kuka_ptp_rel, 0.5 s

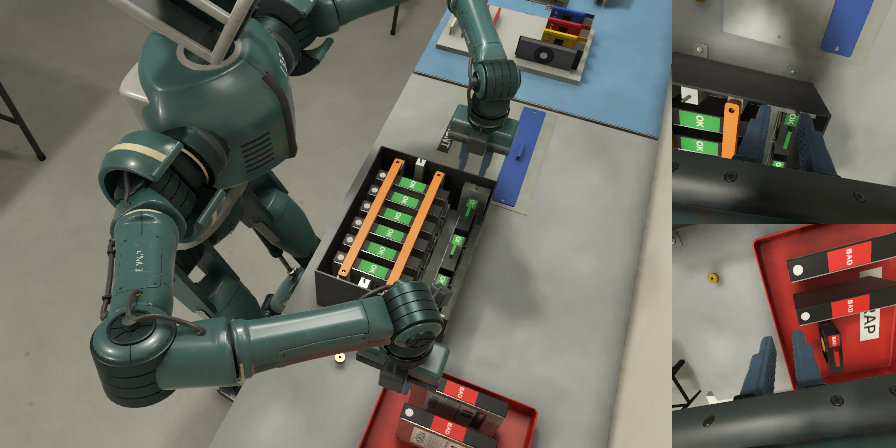R joints 123 55 -121 99 -72 85 129, 463 -303 189, 0 0 -100, 100 -1 0, 18. L joints 103 41 -99 103 -80 87 -30, 453 165 156, 0 0 -100, 100 -1 0, 28. Torso joints 367. Base. Camera 514 -627 1017, -23 54 -81, 92 39 -1

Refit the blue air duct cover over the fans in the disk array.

L: PTP_REL {A1 -3.03, A2 10.11, A3 -0.60, A4 -11.39, A5 -3.65, A6 0.63, A7 -21.14}
